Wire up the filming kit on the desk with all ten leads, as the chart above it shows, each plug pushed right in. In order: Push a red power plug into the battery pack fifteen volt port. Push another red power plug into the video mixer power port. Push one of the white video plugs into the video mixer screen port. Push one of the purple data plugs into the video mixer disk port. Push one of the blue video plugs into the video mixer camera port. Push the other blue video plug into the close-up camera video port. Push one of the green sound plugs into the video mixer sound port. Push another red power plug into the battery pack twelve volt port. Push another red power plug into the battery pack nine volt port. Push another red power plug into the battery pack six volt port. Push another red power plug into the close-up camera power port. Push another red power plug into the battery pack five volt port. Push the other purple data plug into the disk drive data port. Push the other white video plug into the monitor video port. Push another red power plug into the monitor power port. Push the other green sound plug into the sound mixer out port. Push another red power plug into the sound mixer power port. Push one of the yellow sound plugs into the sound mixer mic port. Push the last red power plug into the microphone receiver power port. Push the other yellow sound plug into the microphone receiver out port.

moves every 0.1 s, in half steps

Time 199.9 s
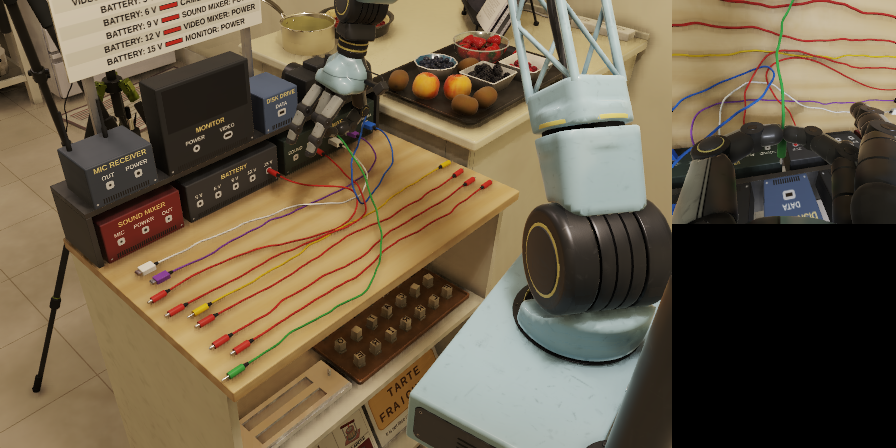C536 R497668558481598493428481433000t500487658i530595676m500508660r470594676e560532484

R440584541501496502500
R456594544
R472596544
R488590543
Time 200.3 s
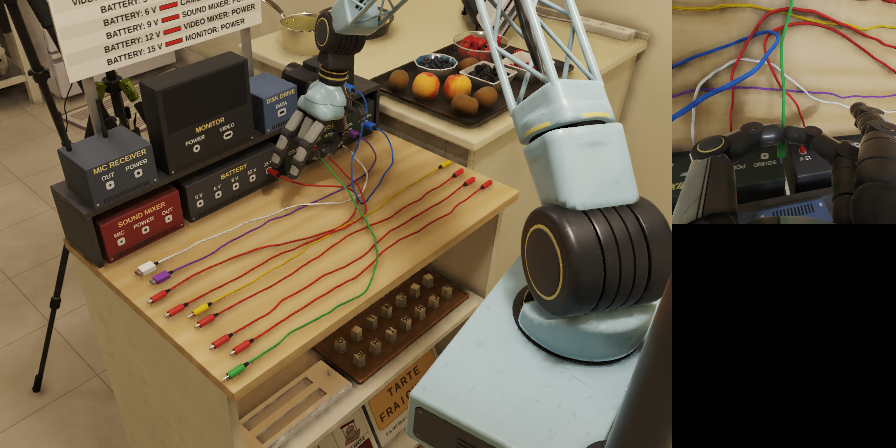C536 R487686566481598491430481431000t500487658i530595676m500508660r470594676e552547498

R495576538
R502556529
R504540524
R506524517
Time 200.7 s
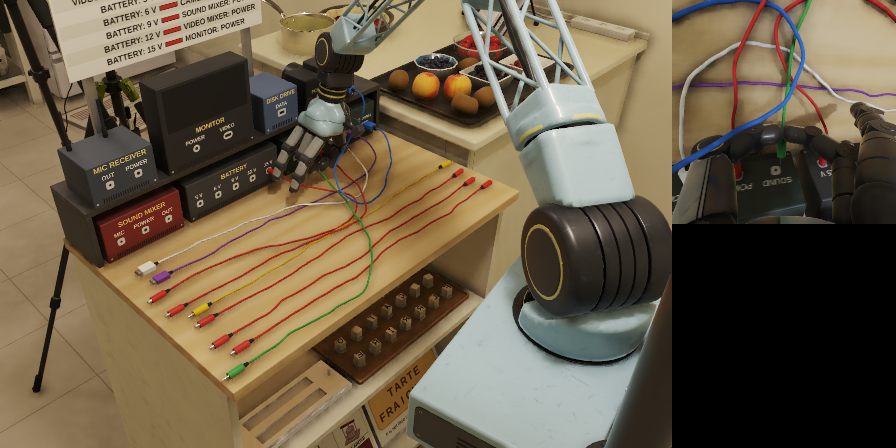C536 R486699573481598492430480432000t500487658i530595676m500508660r470594676e551557505

R506516511t500506497i500499500m500490494
R504506505t500504498i500499501m500493496r500499500
R503502501
hold
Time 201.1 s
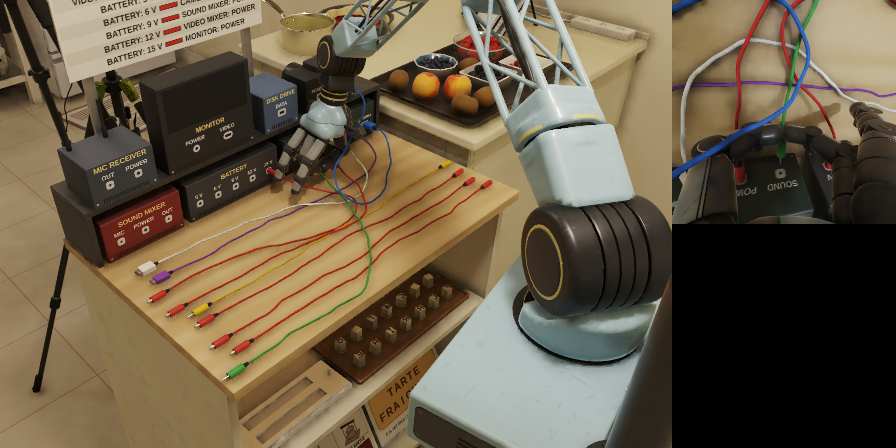C536 R487701575481598492430481432000t500487658i530594677m500508660r470593676e551559506

R500500500r500501500
hold
hold
R494502507
R488502513
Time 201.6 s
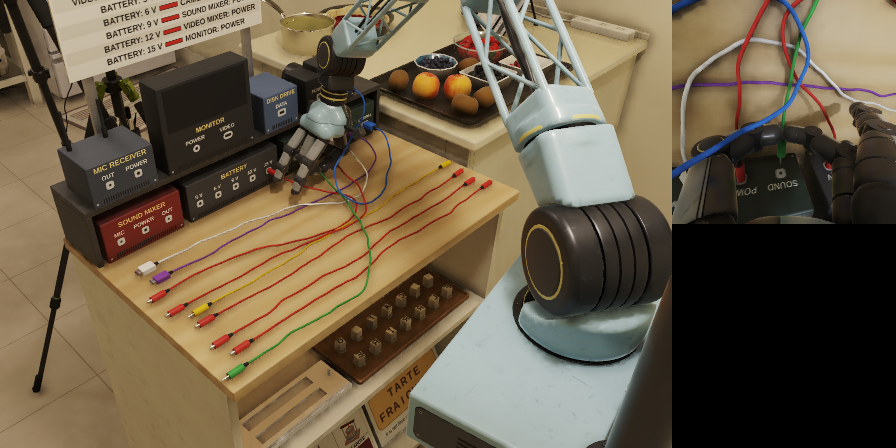C536 R487701575481598493430481432000t500487658i530594677m500508660r470595676e551560507

R482504515
R482504515
R484502514
R486502514
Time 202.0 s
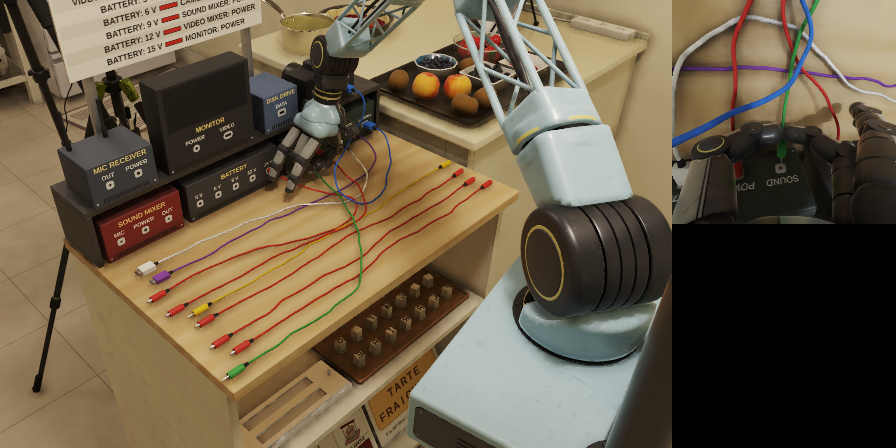C536 R484702578481598492430481432000t500487658i530594677m500508660r470595676e548563508

R489504510i500501499m500492495
R491508510t500506497m500490494
R493504509m500489493
R494502507t500507496m500487492
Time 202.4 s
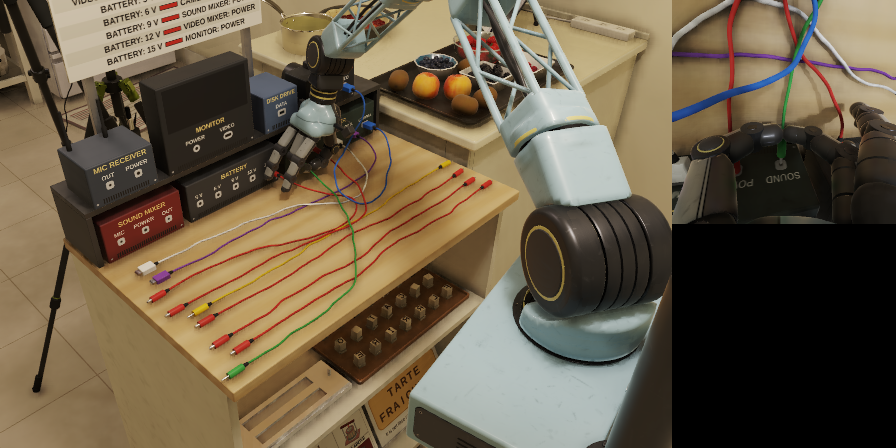C536 R481703580481598492430481432000t500487658i530594676m500508660r470596675e547565509

R497498503502500499500t500509495
R499496503503498501500m500486491
R499494504
R499492504503498501500
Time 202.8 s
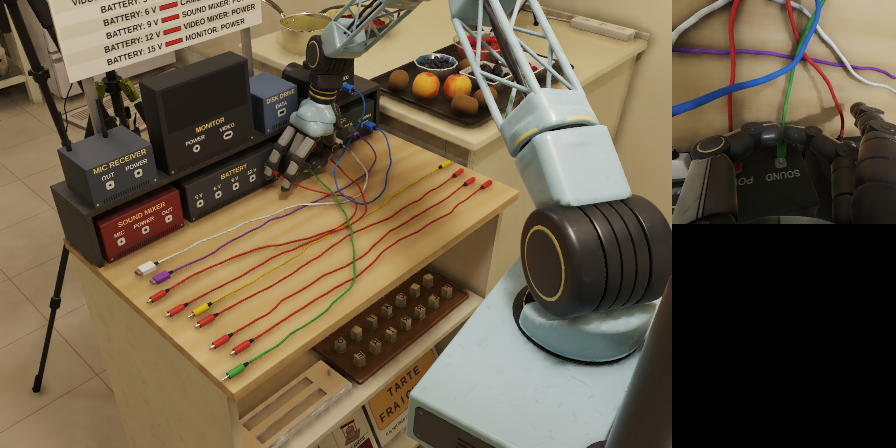C536 R481702581480598493431481431000t500487658i530595676m500508660r470596675e547565509

R498490505503498503500
R498488505503498503500
R498486507503498503500
R496488506
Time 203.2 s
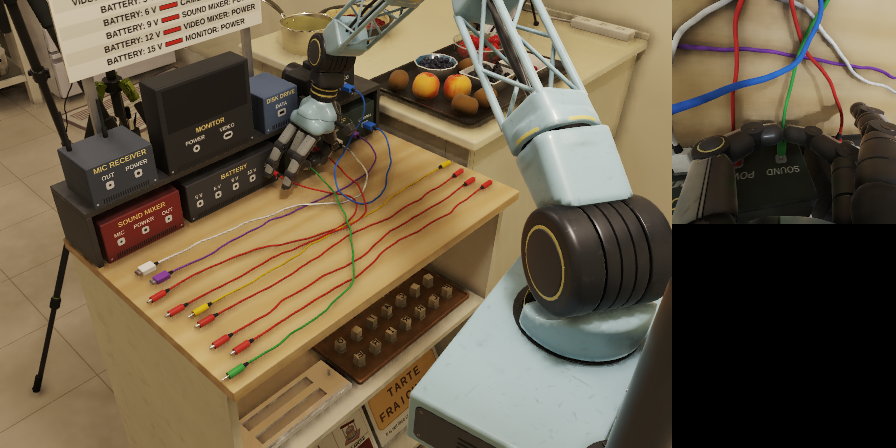C536 R481701581479598494432481429000t500487658i530595676m500508660r470596676e548564509

R498490505503498501500
hold
R498496501501500502500
hold
